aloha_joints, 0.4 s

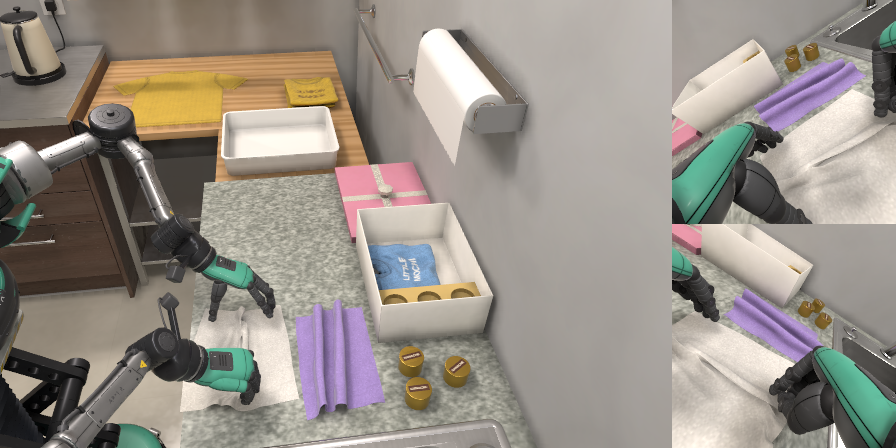R joints 109 49 -113 119 48 -54 88, 512 -86 45, 4 18 -98, 100 5 5, 0, tips 14 47 118, 27 53 126, 3 49 125, -12 51 122, -28 53 109. L joints 101 49 -104 118 48 -58 84, 514 79 42, 3 -18 -98, -100 6 -4, 96, tips 16 12 123, 21 -106 124, 4 -106 125, -13 -106 122, -28 -102 104. Torso joints 233. Base. Camera 606 -669 890, 11 76 -64, 99 -14 0
[1.763, 0.857, -1.821, 2.061, 0.841, -1.012, 1.465, 1.00, 0.016, 0.012, 0.123, 0.021, -0.106, 0.124, 0.004, -0.106, 0.125, -0.013, -0.106, 0.122, -0.028, -0.102, 0.104, 1.903, 0.857, -1.971, 2.084, 0.846, -0.949, 1.533, 0.00, 0.014, 0.047, 0.118, 0.027, 0.053, 0.126, 0.003, 0.049, 0.125, -0.012, 0.051, 0.122, -0.028, 0.053, 0.109, 0.233, 0.000, 0.000, 0.000]

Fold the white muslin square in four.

[1.763, 0.857, -1.821, 2.061, 0.841, -1.012, 1.465, 1.00, 0.016, 0.012, 0.123, 0.021, -0.106, 0.124, 0.004, -0.106, 0.125, -0.013, -0.106, 0.122, -0.028, -0.105, 0.102, 1.903, 0.857, -1.971, 2.084, 0.846, -0.950, 1.533, 0.99, 0.012, -0.011, 0.123, 0.024, 0.104, 0.125, 0.002, 0.103, 0.127, -0.014, 0.099, 0.123, -0.031, 0.092, 0.108, 0.233, 0.000, 0.000, 0.000]
